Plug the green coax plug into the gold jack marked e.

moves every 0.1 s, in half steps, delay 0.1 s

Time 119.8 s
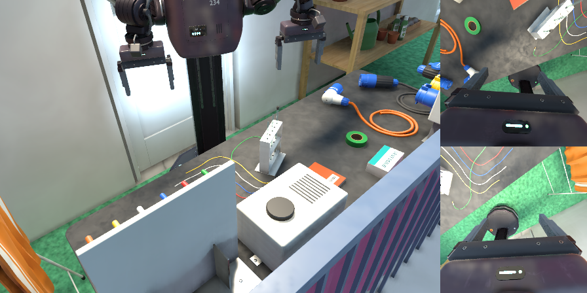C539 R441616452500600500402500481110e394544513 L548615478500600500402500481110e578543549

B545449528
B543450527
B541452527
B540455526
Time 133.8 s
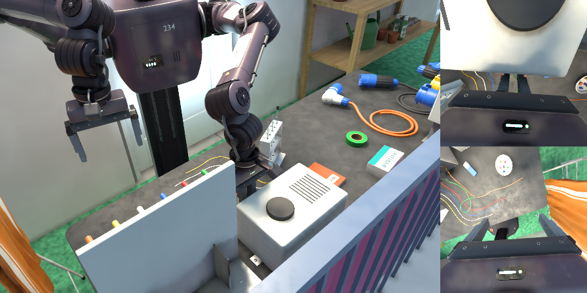C539 R431616391500600500408500461110e372544437 L505662391503600496421500438016e517577466

L481442531e508458515
L479442532e505460516
L480446530e501462516
L483456527e494462515
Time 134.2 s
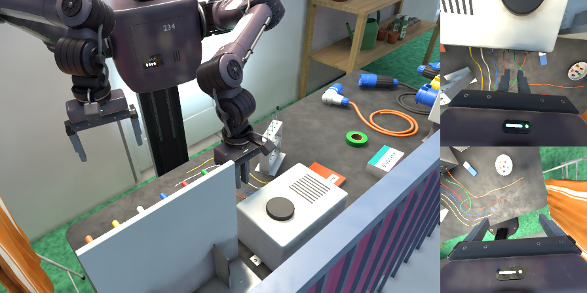C539 R431616391500600500408500461110e372544437 L501649396503600496421500438016e520568470

L487466520e492468511
L493478514e493482505
Le493494501
hold
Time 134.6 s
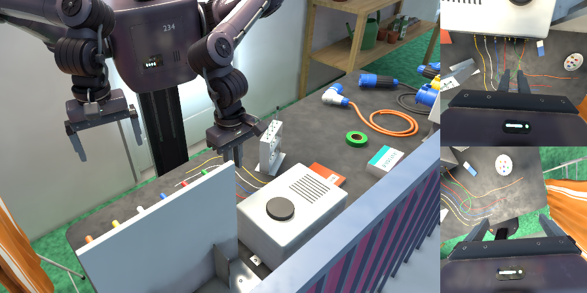C539 R431616391500600500408500461110e372544437 L497641400503600496421500438016e520561473

hold
hold
hold
hold
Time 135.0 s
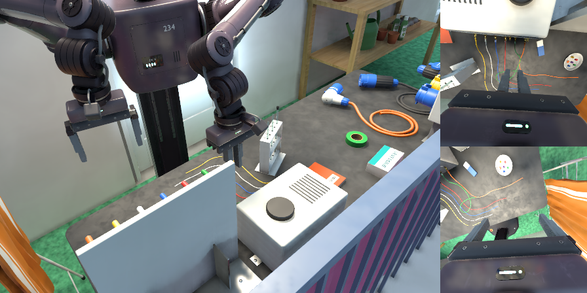C539 R431616390500600500408500461110e372544437 L497641400503600496421500438016e520561473

hold
hold
hold
hold
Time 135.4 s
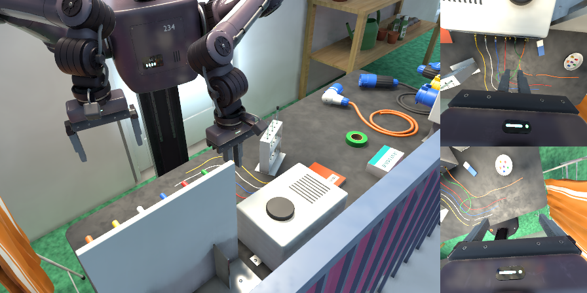C539 R431616391500600500408500461110e372544437 L497641400503600496421500438016e520561473

hold
hold
hold
hold
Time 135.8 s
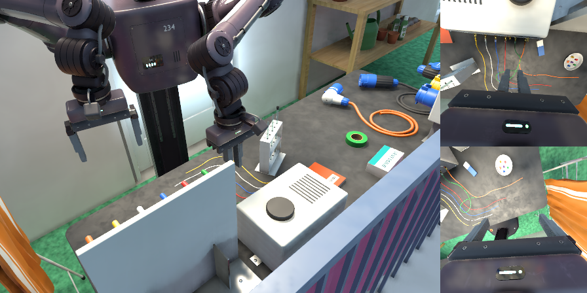C539 R431616391500600500408500461110e372544437 L497641400503600496421500438016e520561473

done
